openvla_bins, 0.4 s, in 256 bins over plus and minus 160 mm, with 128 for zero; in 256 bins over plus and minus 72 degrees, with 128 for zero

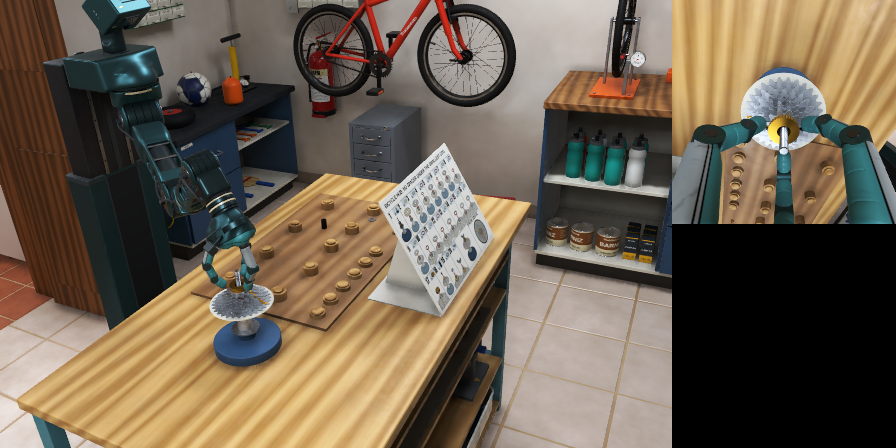R -207 114 1316, 6 89 45, -70 -28 66, 48, tips 0 -33 153, 28 16 153, -28 16 153. Base. Camera 849, -7 -89 -45

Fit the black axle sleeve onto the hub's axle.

128 111 120 128 127 128 63 128 133 128 124 125 128 133 125 128 128 128 128
